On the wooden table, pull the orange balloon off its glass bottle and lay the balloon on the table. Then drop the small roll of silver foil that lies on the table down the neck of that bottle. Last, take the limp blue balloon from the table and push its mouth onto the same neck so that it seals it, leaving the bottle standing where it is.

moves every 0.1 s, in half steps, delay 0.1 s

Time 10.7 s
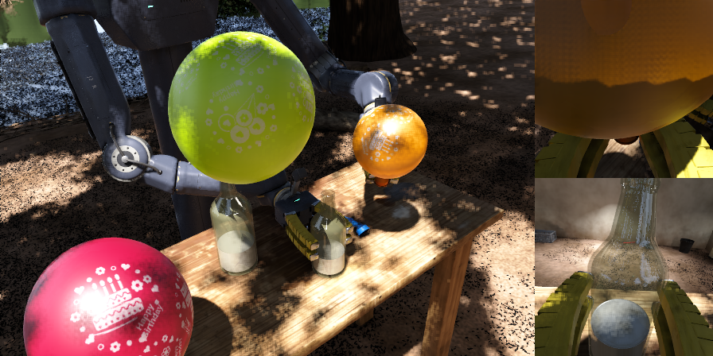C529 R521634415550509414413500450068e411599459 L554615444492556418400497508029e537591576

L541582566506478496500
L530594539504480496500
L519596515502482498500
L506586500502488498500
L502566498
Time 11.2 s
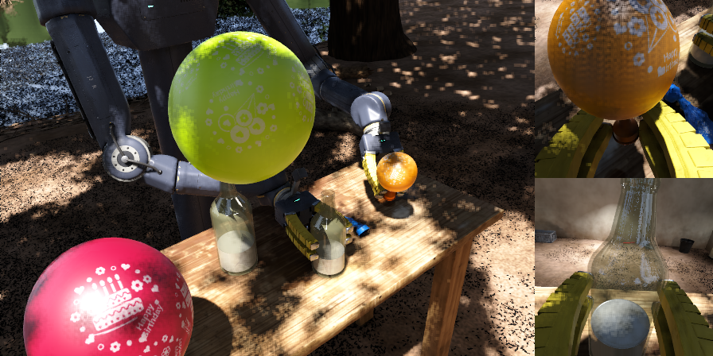C529 R521634415550509414413500450068e411599459 L563637458506559420400499491029e527595585

L500546498
L498530498
L498514498
hold
L500500500
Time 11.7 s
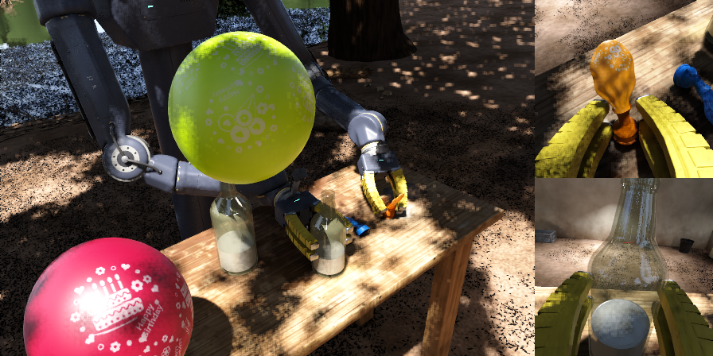C529 R521634415550509414413500450068e411599459 L563648458509560420401500489029e524597583

hold
hold
hold
hold
hold
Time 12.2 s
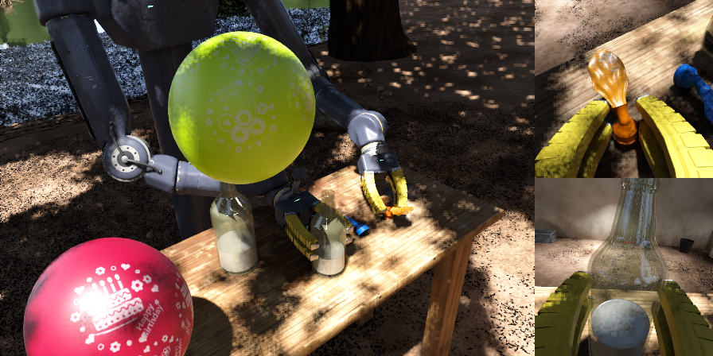C529 R521634415550509414413500450068e411599459 L563648458509560420401500489029e524597583

hold
hold
hold
hold
R500500500500500500536 L500500500500500500517
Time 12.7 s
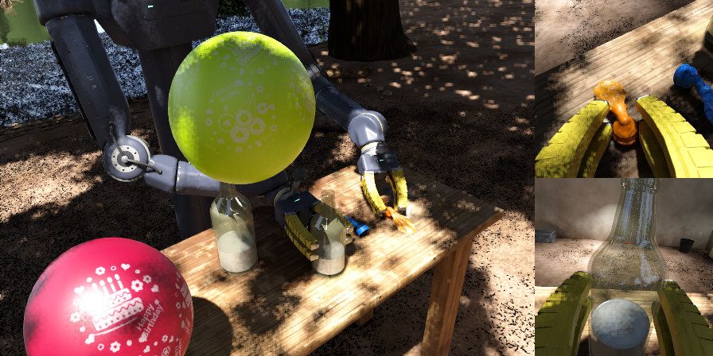C529 R521634415550509414413500450068e411599459 L563648458509560420401500489029e524597583

hold
hold
hold
hold
hold
hold
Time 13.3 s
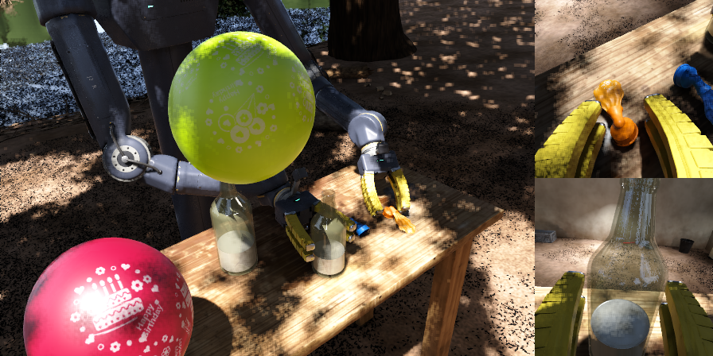C529 R521634415550509414413500450090e411599459 L563648458509560420401500489047e524597583

hold
R498500502
R489496518
R478492537 L500498500
R467488559 L500486504
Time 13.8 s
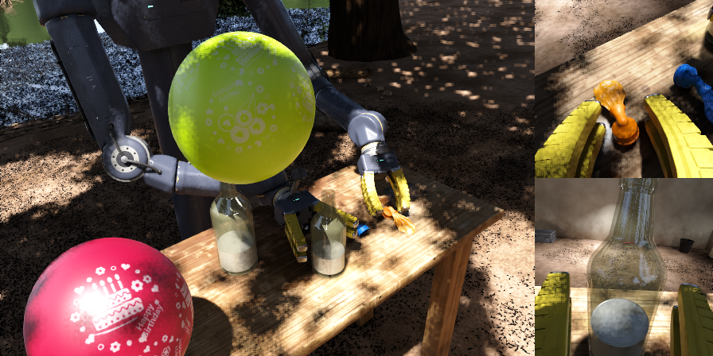C529 R520634416550509414413500450106e410599460 L563648458509560420401500489047e524597583

R461484570502500496500 L500468510e497500514
R467486573513498485500 L499440516
R477490565523494471500e461510514 L497420520
R492496550534494464500e470504499 L499418518
R502498538542494464500 L497434516
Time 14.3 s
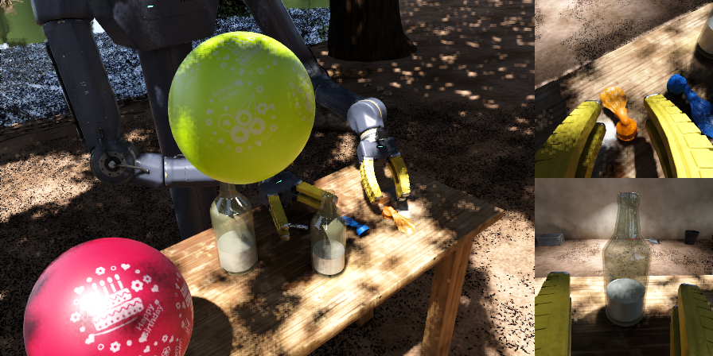C529 R512631432552512416415513449106e399604467 L563637460509560420401500489047e525596587

R509498528548496468500 L500462508
R511496527551496472500 L500486504
R515494525555496481500
R521492527557496489500e503494478
R525492529558498499500e519490475
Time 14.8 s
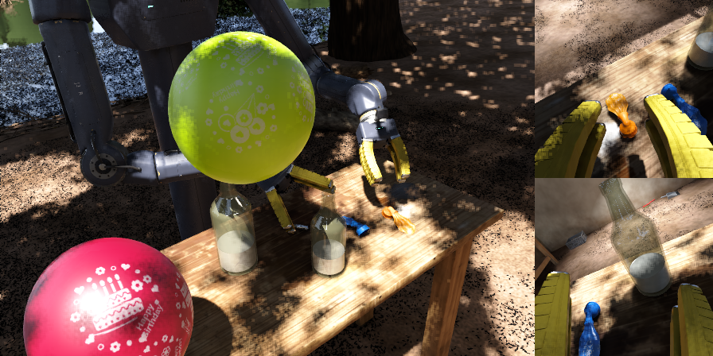C529 R514630441560531427425554461106e395604465 L563628463509560420401500489047e527594590

R530492535558496509500e533488476
R530496547555494519500e547486478
R527502555553494527500e561482481
R519510559546496536500e575478483
R507514556540500544500e583474486
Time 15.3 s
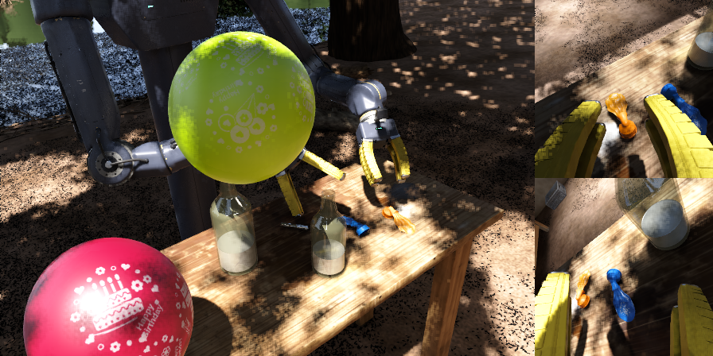C529 R521629451557566452421560488106e404601459 L563628463509560420401500489047e527594590

R492514550534508550500e589468484
R478512537526516551500e588468494
R469508523516526551500e584466498
R461504510508534550500
R452508490502536544500
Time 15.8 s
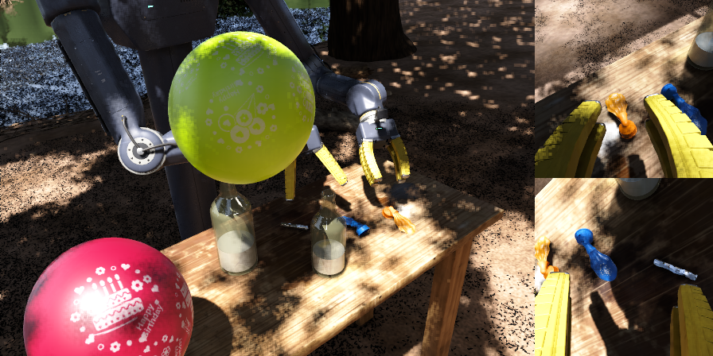C529 R518632462521593470404525509106e424594457 L563628463509560420401500489047e527595590

R445516471498534536500
R448528464497522524500
R460532466
R475524479
hold
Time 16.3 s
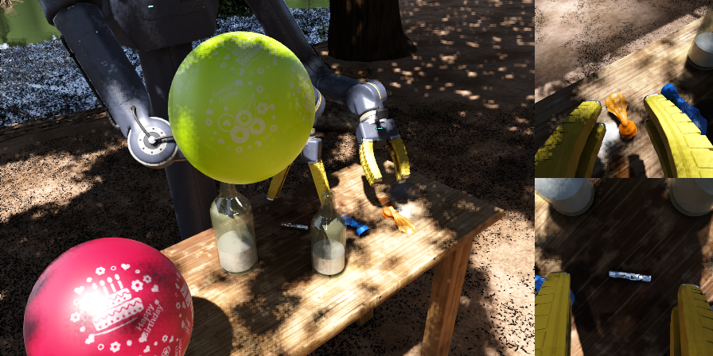C529 R506637457490594469405500530106e430588451 L563628463509560420401500489047e527594591

R500500498
hold
hold
R496512494500502500481e494502500
R490524490500504500500
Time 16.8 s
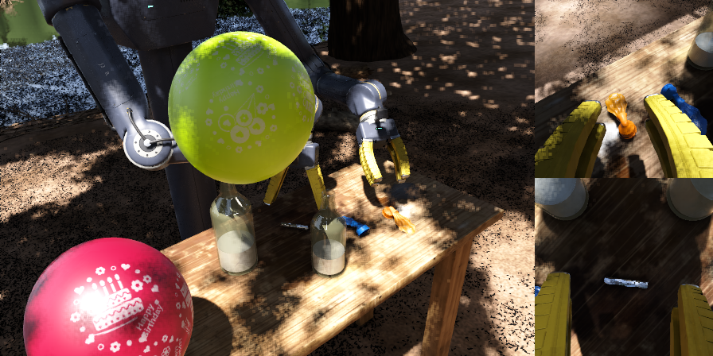C529 R505638456490594468405500530106e428589451 L563628463509560420401500489047e527594591

R487536485500504500500
R487540485500502500500
R491538488
R494534492
R498524496
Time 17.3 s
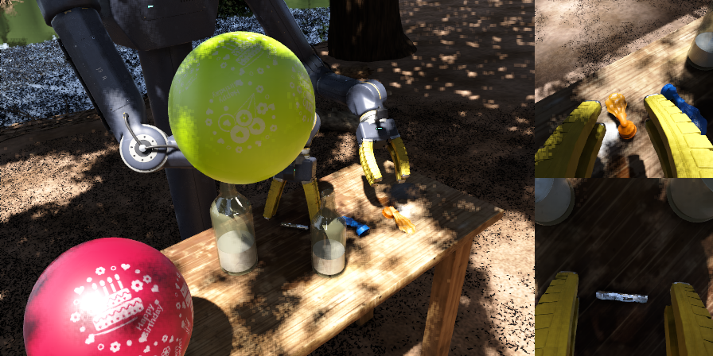C529 R502646452489594469406499533088e424593455 L563628463509560420401500489047e527594590

R498518498e496504506
hold
hold
R500500500
R500500500500502500500
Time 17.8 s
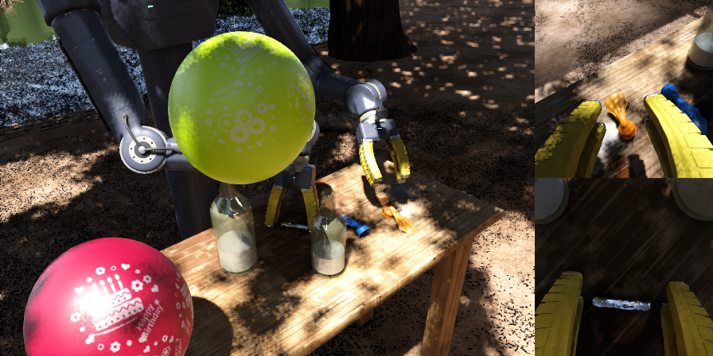C529 R502650452489594469405500533087e423594457 L563628463509560420401500489047e527594591

R500500500500502500478
hold
hold
hold
hold
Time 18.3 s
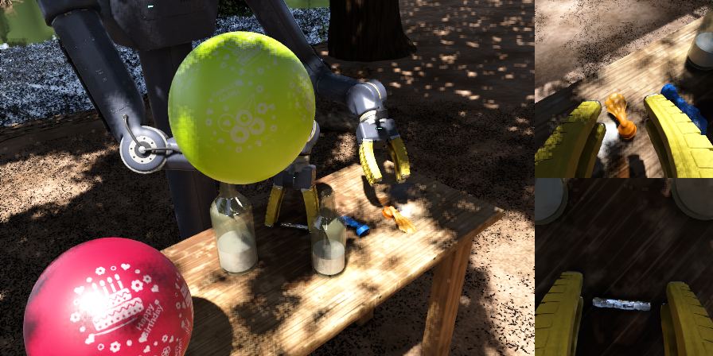C529 R502650452489594469406500533085e424594457 L563628463509560420401500489047e527594590

hold
hold
hold
R500482500 L500500500500500500477
R500460500498498500500
